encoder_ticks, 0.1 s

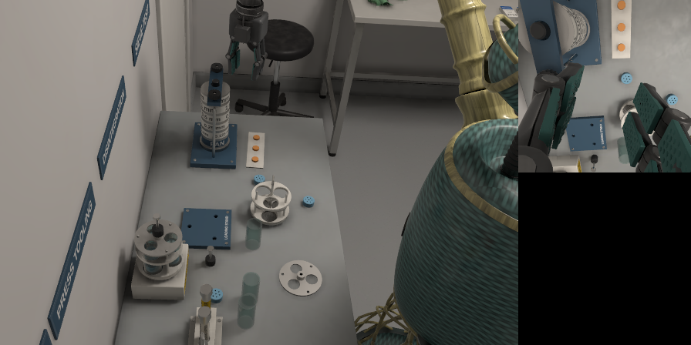R joints 144 31 50 100 133 80 133, 695 -127 1122, 1 0 -100, -100 -10 -1, 50. Torso joints 499. Camera 187 951 1868, 28 -68 -68, -90 -44 7
3691,2401,2622,3182,3562,2964,3562,50,499

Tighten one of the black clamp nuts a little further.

3717,2425,2618,3217,3568,2973,3569,50,499
